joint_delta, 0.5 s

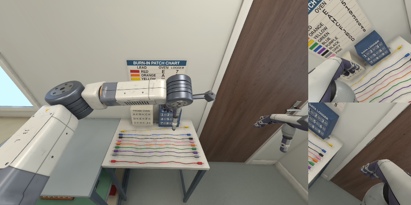R joints -5 63 41 121 71 -96 12, 410 -471 364, 0 0 -100, 100 0 0, 96, tips 15 -12 123, 21 106 124, 4 106 125, -13 107 122, -28 104 102. L joints 99 8 -82 103 63 -100 91, 491 -82 388, 0 0 -100, -100 0 0, 96, tips 15 12 123, 21 -106 124, 4 -106 125, -13 -107 122, -28 -104 102. Torso joints 836. Base. Head 0 34. Camera 138 0 716, 83 0 -56, 0 -100 0

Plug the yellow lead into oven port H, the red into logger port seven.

L500500500500500500500475i495500500m502564454r503568449l508567471 B500500500 E499500
